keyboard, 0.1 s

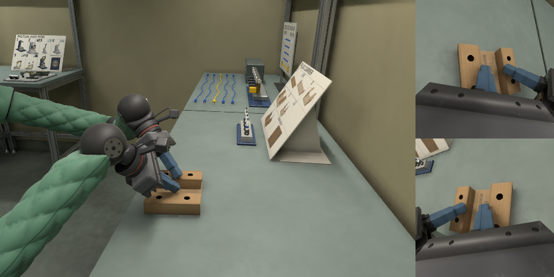R -75 381 628, 60 69 41, 29 29 -91, 0. L -74 382 696, 58 69 -43, -32 -29 -90, 0. Base. Camera 430, 1 38 93, 100 -2 0

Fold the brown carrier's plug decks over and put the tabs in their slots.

R> r5 s3 L> d1 r7
